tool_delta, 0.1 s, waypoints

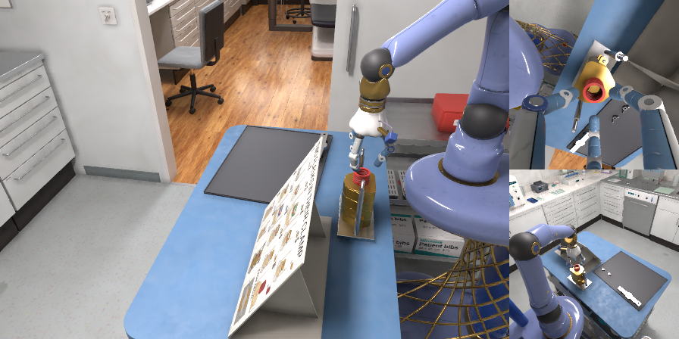R 256 580 856, -1 100 0, -98 -1 20, 51, tips 0 -34 147, 30 17 147, -29 17 147. Base. Camera 779, -2 57 82, 100 4 0

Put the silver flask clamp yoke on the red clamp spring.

R501500498500500500499t500500500i500500500m500500500 B500500500
